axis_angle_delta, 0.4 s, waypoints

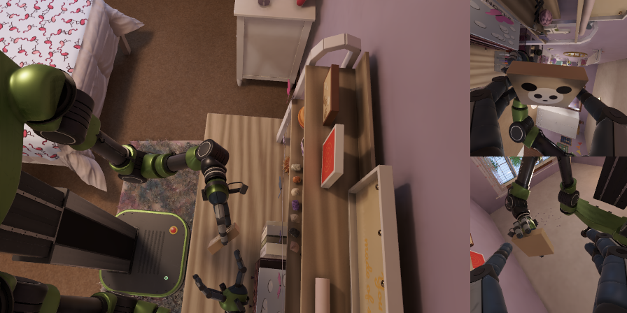R 488 -92 509, -45 68 57, -78 -61 11, 116, tips 0 -67 145, 12 66 147, -12 66 147. L 502 -12 605, 25 -92 -31, 2 -31 95, 84, tips 0 47 145, 12 -54 147, -12 -54 146. Camera 540 -133 1539, -3 35 -94, 100 9 0

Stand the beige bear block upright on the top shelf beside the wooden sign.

right position: -1.5 0.7 0.5; rotation: -0.69 0.67 0.27 1.3; gripper: 11.6; thumb: 0.0 0.0 0.0; index: 0.0 0.0 0.0; middle: 0.0 0.0 0.0
left position: 4.8 1.0 4.2; rotation: 0.78 -0.53 0.32 20.0; gripper: 6.9; thumb: 0.0 -2.9 -0.4; index: 0.0 2.4 -0.1; middle: 0.0 2.5 -0.1
